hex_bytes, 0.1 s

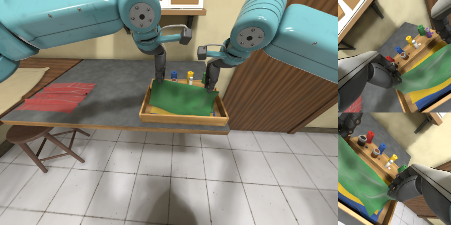R 143 237 349, 0 100 -5, 6 5 100, 0, tips 16 40 124, 22 54 125, 4 53 124. L -31 208 362, 0 100 -4, -6 -4 -100, 0, tips 16 -40 124, 21 -54 125, 4 -53 124. Base. Head 4 46. Camera 352, 0 72 69, 100 0 0

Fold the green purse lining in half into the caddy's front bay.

7FF805823800800800FFF8008008008008008008008008008098517E3809800800FFF800800800800800800800800800800800800800800
